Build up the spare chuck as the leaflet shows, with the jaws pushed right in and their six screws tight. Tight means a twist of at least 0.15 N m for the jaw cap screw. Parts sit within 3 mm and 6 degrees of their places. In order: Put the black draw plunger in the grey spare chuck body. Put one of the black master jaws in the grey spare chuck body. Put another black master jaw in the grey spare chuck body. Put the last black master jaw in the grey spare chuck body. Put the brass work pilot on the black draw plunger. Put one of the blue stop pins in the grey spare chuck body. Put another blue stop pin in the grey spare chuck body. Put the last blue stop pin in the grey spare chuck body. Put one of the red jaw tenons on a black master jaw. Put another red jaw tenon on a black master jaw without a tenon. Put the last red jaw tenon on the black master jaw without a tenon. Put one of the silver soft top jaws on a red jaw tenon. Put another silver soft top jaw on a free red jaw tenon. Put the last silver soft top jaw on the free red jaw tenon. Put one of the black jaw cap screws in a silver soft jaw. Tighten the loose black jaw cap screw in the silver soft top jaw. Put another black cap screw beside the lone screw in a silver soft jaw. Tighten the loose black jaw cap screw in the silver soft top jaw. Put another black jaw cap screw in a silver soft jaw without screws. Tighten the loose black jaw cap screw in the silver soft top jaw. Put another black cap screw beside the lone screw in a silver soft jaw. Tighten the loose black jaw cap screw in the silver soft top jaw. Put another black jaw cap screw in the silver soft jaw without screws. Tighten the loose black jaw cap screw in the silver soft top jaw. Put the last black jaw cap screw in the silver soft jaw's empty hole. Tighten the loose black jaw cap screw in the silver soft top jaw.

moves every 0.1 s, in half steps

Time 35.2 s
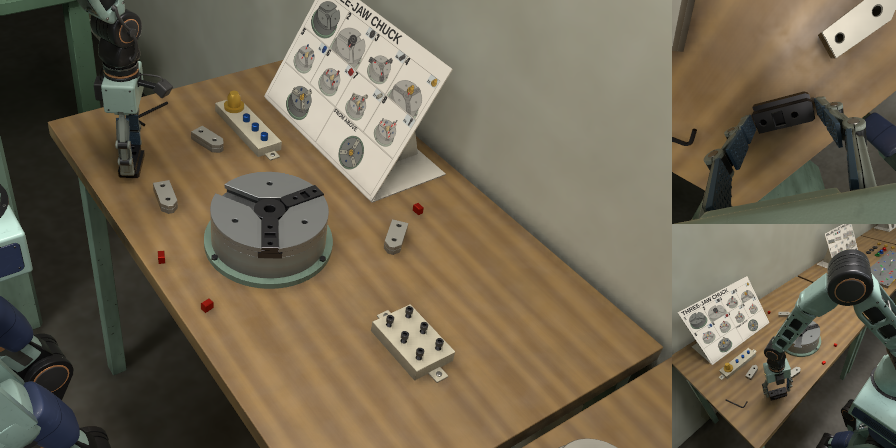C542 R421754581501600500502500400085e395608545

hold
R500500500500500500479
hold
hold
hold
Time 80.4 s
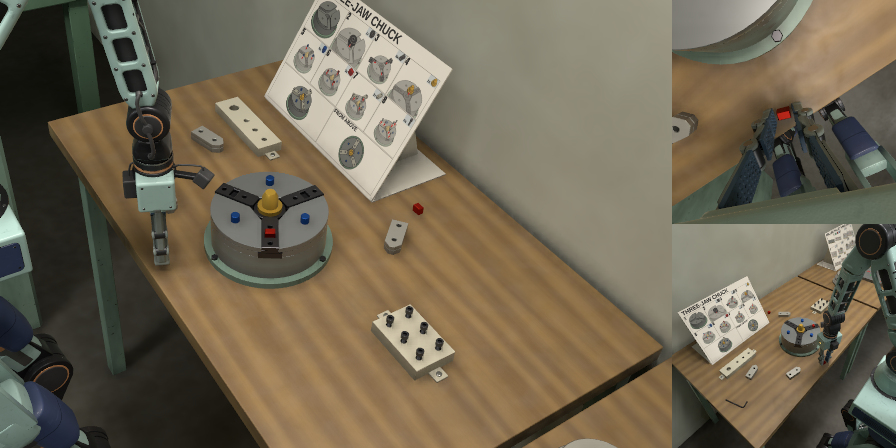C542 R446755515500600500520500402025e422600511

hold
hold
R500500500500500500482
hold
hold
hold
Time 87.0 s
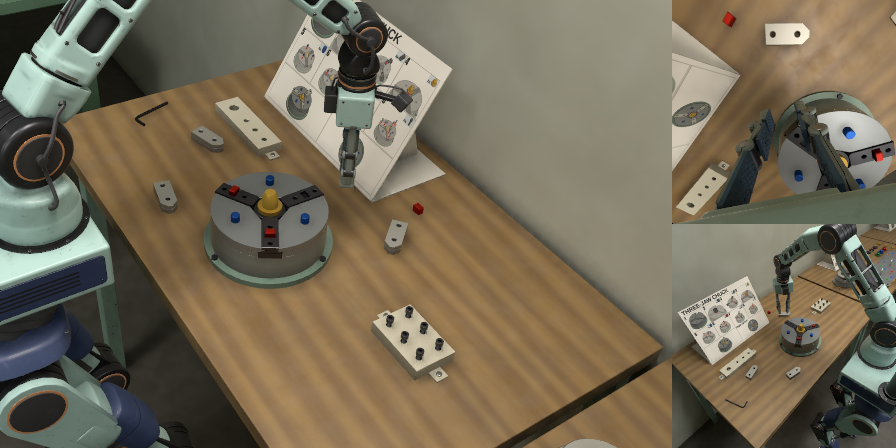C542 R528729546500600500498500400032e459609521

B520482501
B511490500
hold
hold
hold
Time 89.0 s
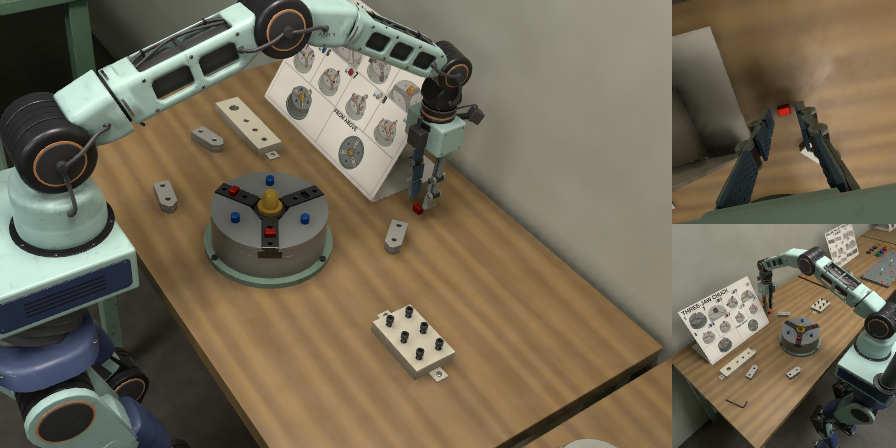C542 R565750560500600500559501419032e492646525

hold
R500502500500500500503
R500510500
R498520499500502500490
R498522499
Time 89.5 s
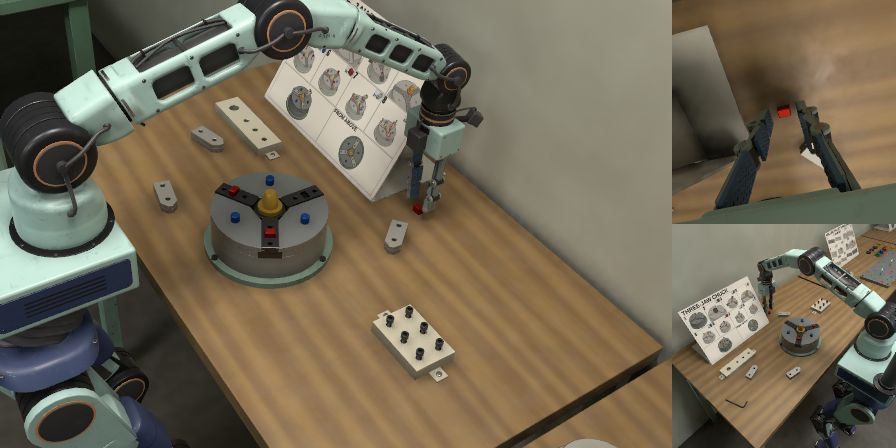C542 R564752560500600501558501419035e492646525

R500518500
R500510500
hold
hold
R500500500500500500482
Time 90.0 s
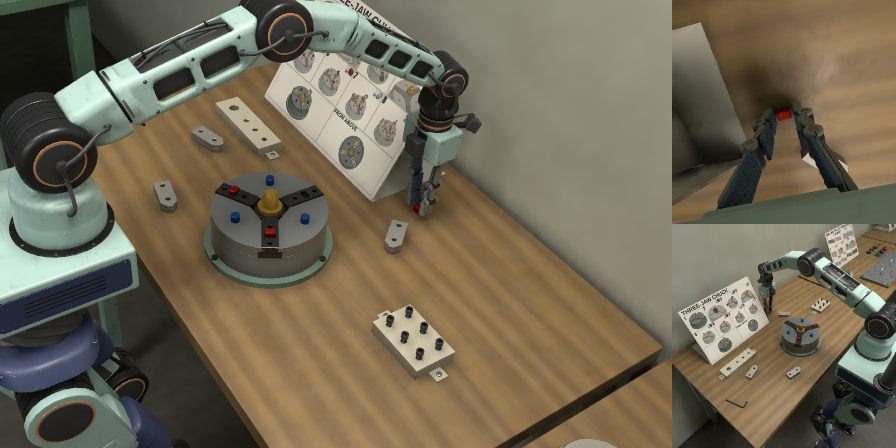C542 R564755560500600501558501418024e493647525

hold
hold
hold
hold
hold
R500474500
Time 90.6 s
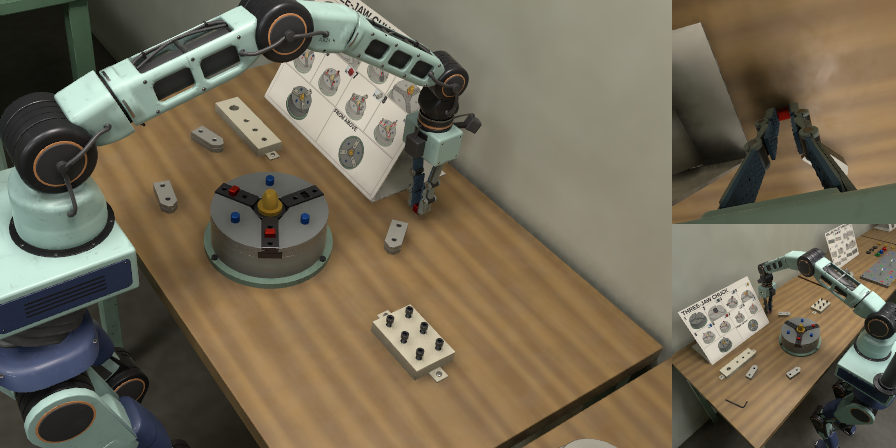C542 R564755560500600501558501418017e493647525

R495446497
R481416493
R463404487
R436408481500502500500
R413428472
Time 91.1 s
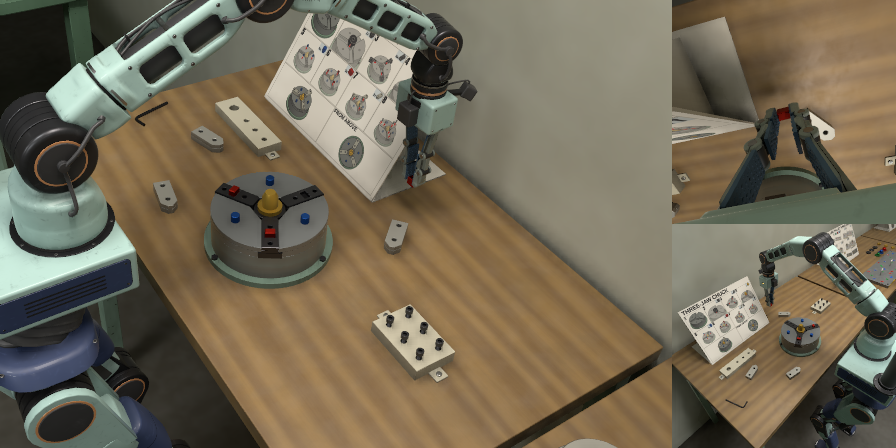C542 R556734557501600501557501418017e484627522

R397452465499502502500
R386472464
R381490463
R383500462
R388506463499502502500
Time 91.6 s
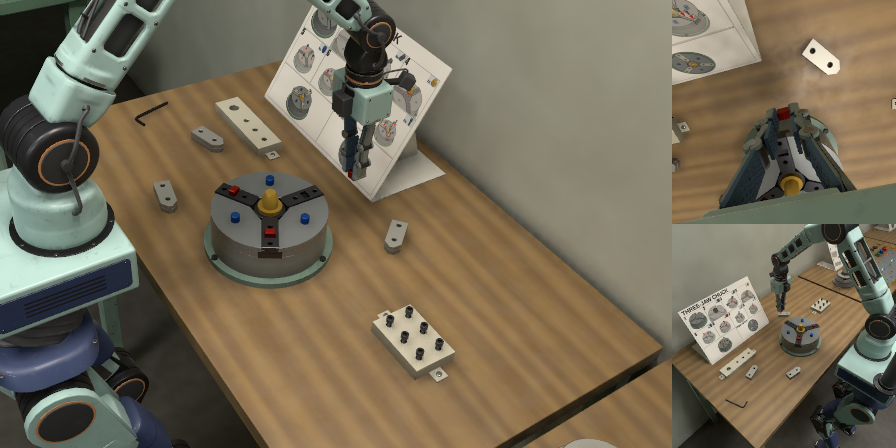C542 R526728547501600501557500418017e464604515

R397510467
R425516476
R452520484
R477514494
hold
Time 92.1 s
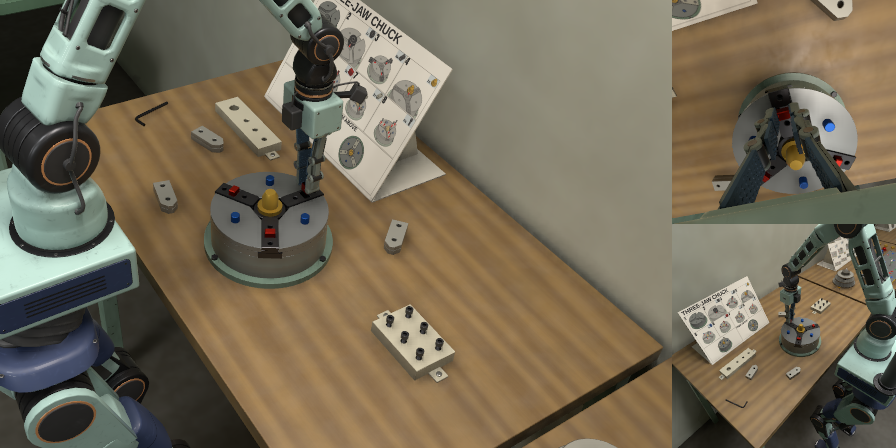C542 R508731542500600501556500417017e455598511

hold
R500500500
R500502500
R498504501
R498508501
R498510501
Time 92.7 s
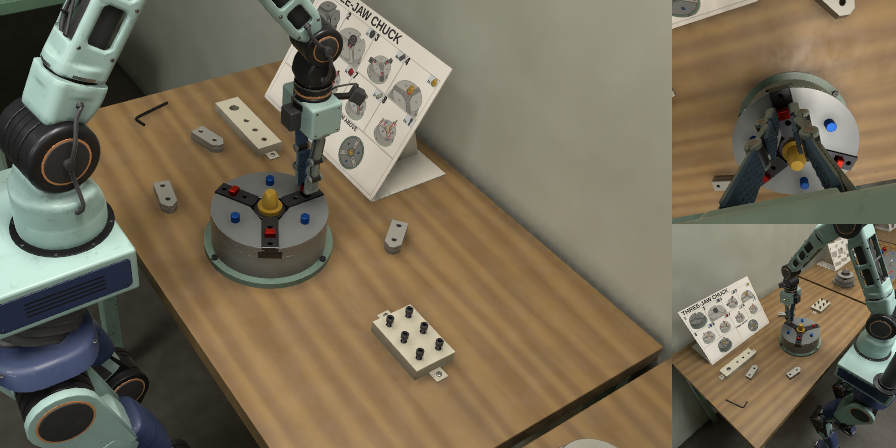C542 R508732542500600501556500417017e456598512

R500508500
R500508500
R500508500
R500508500
R500508500
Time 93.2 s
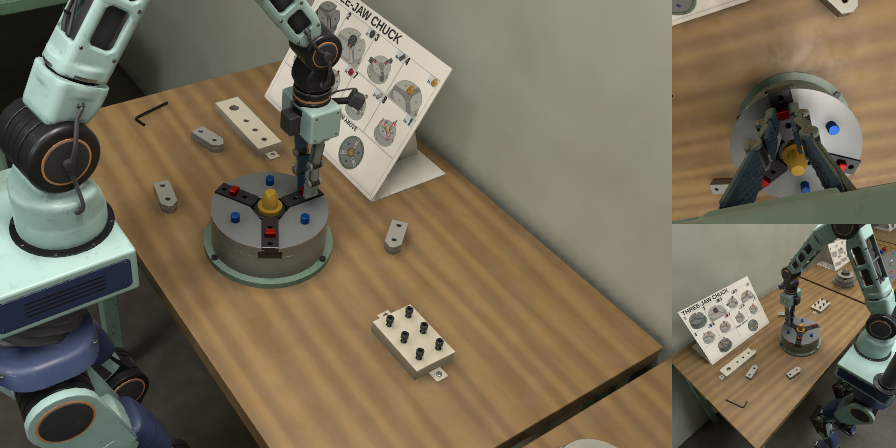C542 R508734542500600501556500417017e457599513

R500506500
hold
hold
R500500500
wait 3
R500500500500500500515
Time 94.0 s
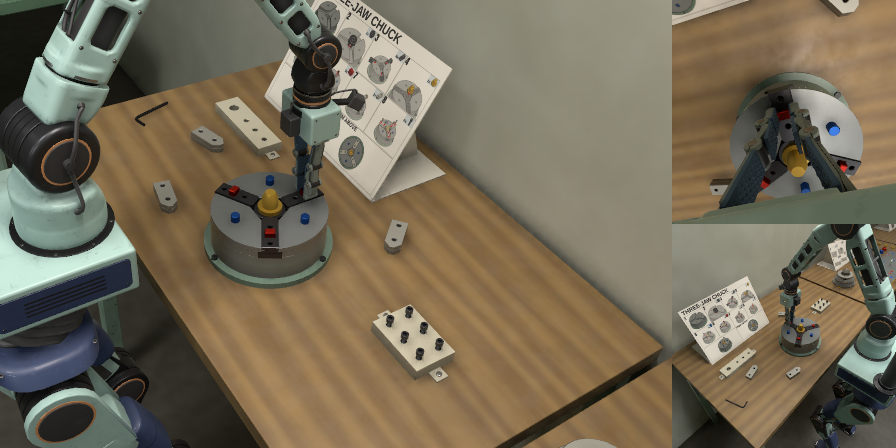C542 R508735542500600501556500417017e457599513

R500500500500500500508
hold
hold
R504492499500498500500
R510474499500494500500
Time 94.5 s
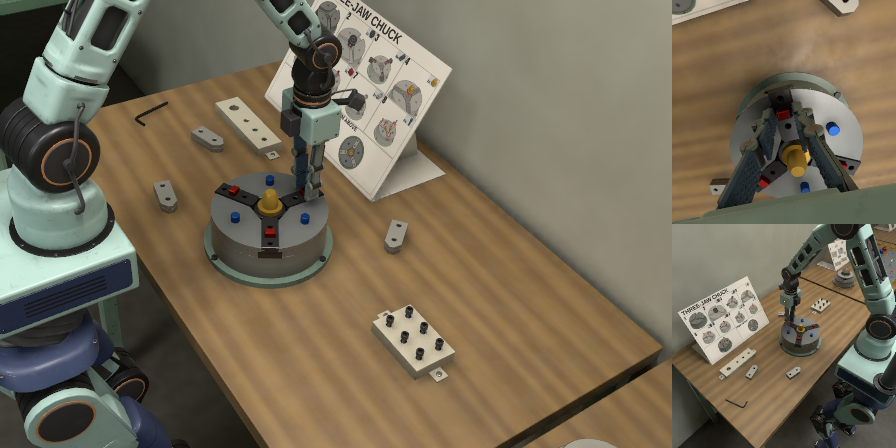C542 R508734542500600501556500417025e457599512

R531462498500488500500
R569468493500476500500
R602480492500466500521
R616494492501458502500
R618508492500454500500
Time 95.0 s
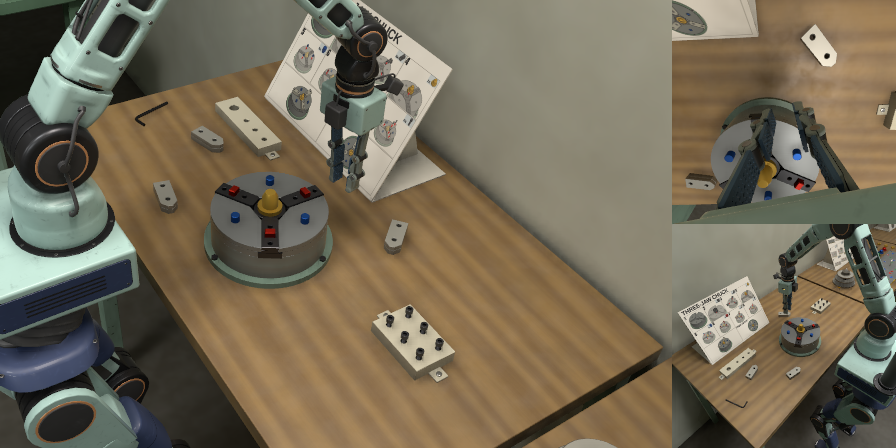C542 R528727540499600501575501434032e466603510

R616530490499454498500
R600554493499456498500
R571576495501460498500
R543586496501466498500
R518574499501476498500
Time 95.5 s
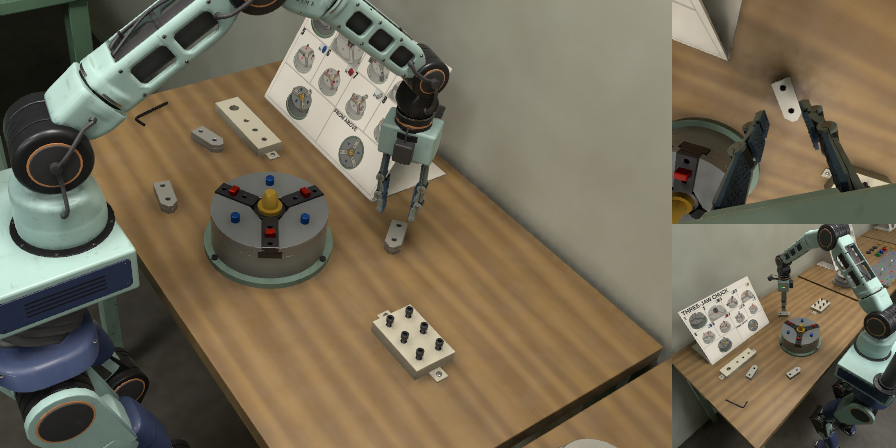C542 R551743538498600500595502468046e486622510

R505548503501488498500
R501522502
R500506500
hold
hold
